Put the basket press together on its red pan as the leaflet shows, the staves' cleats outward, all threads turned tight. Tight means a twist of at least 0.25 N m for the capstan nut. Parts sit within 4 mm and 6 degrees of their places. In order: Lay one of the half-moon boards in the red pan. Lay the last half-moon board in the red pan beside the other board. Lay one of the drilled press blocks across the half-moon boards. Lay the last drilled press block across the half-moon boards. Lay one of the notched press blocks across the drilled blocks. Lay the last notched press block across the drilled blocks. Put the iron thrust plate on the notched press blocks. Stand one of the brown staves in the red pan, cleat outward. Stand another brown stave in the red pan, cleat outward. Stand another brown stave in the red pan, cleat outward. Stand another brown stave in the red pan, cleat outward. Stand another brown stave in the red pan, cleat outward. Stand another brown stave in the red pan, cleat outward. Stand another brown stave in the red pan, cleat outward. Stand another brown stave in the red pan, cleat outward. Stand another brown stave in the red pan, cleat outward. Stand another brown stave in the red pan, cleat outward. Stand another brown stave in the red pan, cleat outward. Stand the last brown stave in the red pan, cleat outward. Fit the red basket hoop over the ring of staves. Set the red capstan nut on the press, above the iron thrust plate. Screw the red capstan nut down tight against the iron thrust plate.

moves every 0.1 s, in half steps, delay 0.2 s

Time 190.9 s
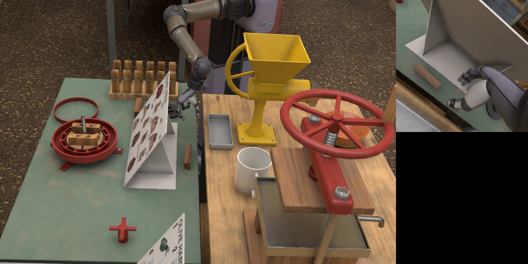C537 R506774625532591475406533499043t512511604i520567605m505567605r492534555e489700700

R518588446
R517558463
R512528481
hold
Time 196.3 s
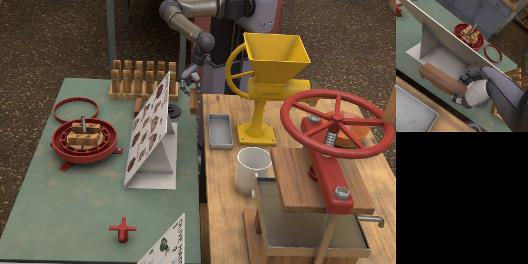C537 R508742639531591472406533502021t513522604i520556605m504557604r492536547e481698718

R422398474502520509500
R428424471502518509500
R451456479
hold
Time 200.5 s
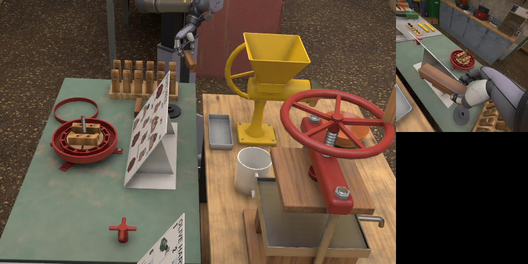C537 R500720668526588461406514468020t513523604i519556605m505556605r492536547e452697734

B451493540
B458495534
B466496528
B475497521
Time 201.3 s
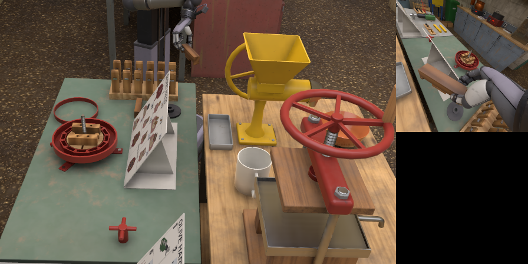C537 R499720678533588466413514453020t513523604i519556605m505556605r492536547e440697736

B485478493
B477469490
B471461488
B466454486
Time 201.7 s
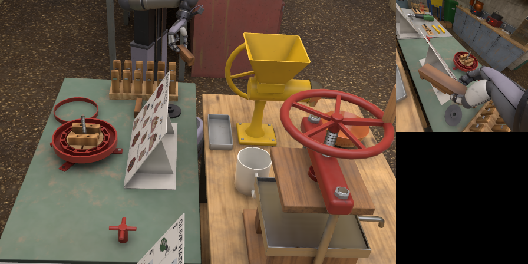C537 R489720673531588465412513454020t513523604i519556605m505556605r492536547e430697731

B463449485
B461447484
B461446483
B461447483
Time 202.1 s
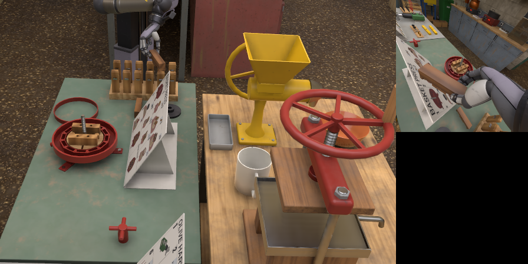C537 R459720658530588464410514458020t513523604i519556605m505556605r492536547e404697720

B462449484
B465453486
B470459487
B476467489
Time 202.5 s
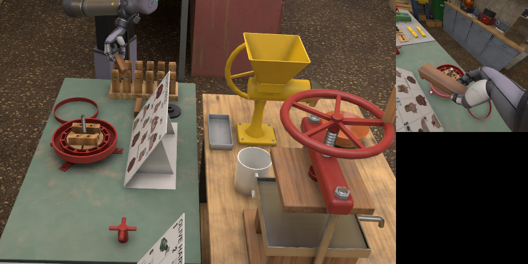C537 R428720645529588463408514462020t513523604i519556605m505556605r492536547e375697709

B482476492
B489485496
hold
hold
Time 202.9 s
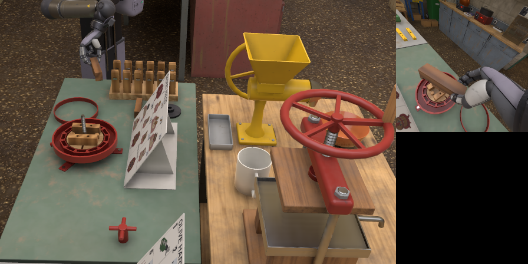C537 R411720639528588462408514465020t513523604i519556605m505556605r492536547e361697704

R506496500 B500500500
R496482496500502500500
R482476486500504500500
R463498469499512501500
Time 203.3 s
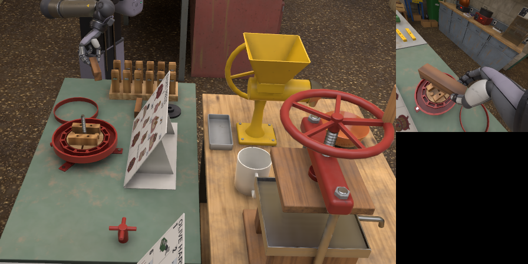C537 R412719639527588462407514465020t513523604i519556605m505556605r492536547e361697704

R450534451499520501500
R439580436497532503500
R438614432497540503500
R450640443497542506500t502525491i499486495
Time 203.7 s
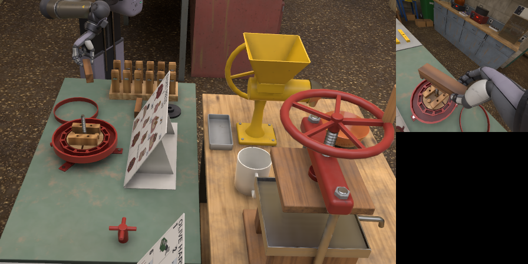C537 R404723632523588459404513474020t513523604i519556605m505556605r492536547e361697704

R467654455497536506500
R481662474497526503500
R491664487
R494654497499506501500
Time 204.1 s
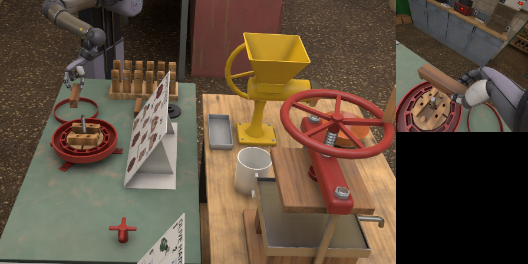C537 R397747623512588455401511494020t512522604i520555605m505556605r492536547e365698700

R499636501
R500590503
R501546504
hold
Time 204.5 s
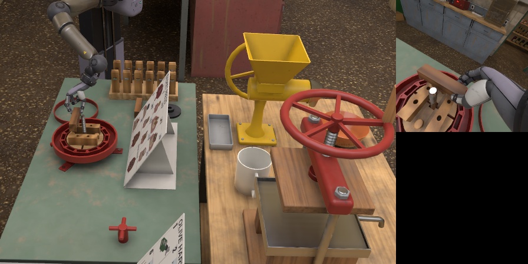C537 R396770622511588454401510497020t512522604i520555605m505556605r492536547e371700696

hold
hold
R501498501
hold
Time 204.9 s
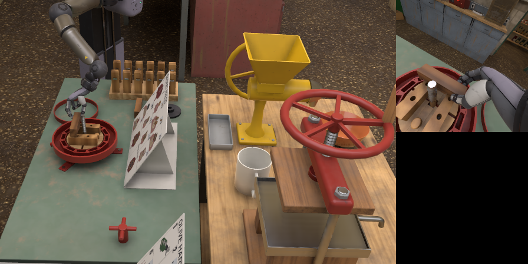C537 R396772622511588454401510497020t512522604i520555605m505556605r492536547e372700695

hold
R501504501500504497500
R500512503500506497500
R499518501500506497500
R499518501
R501512501t504525491
hold
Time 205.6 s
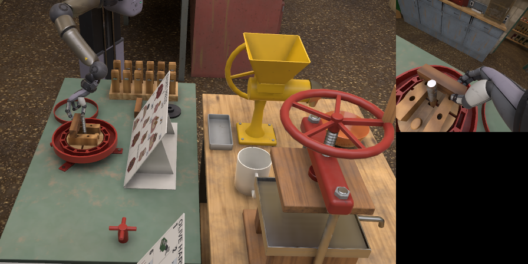C537 R396775622511588454401512499020t512522604i520555605m505556605r492536547e373700694

hold
hold
hold
R500502503
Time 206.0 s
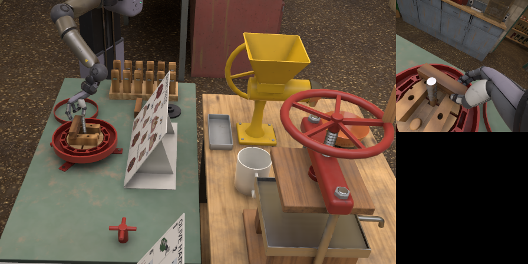C537 R396776622511588454401512500020t513522604i520555605m505556605r492536547e374700694

R500508503503500500500t503519494i499490497m499491497
Rt501507498i499496499m500497499
Rt500499500i500501500m500501500
Rt500498500i500502500m500502500
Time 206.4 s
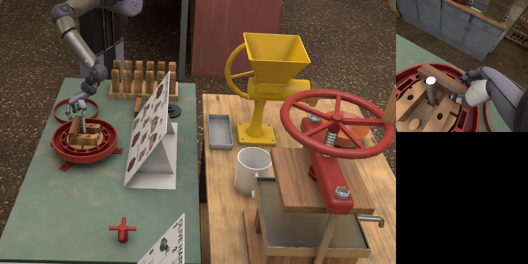C537 R396777622511589455401512500021t513522604i520556605m505556605r492536547e374700694

Rt500497500i500503500m500503500
Rt500496500i500504500m500504500
Rt500494500i500506500m500506500r500499504
Rt500496500m500504500r500498505
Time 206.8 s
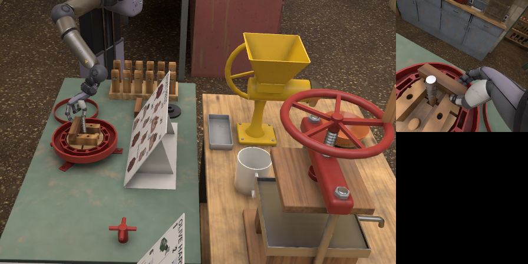C537 R396777622511589455401512500028t513519604i520559605m505560605r492536547e374700694

Rr500498506
Rr500499505
hold
hold
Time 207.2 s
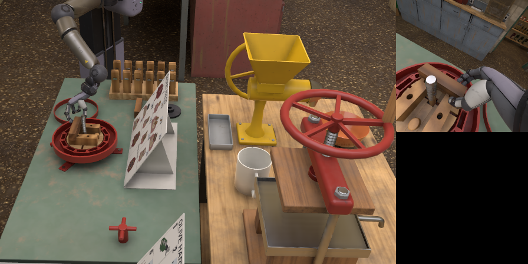C537 R396777622511589455401512500036t513515604i520564605m505564605r492534553e374700694

R500472503500492500500r500500501
R501450507500480500500
R502438517503448500500
R503442530506412503500
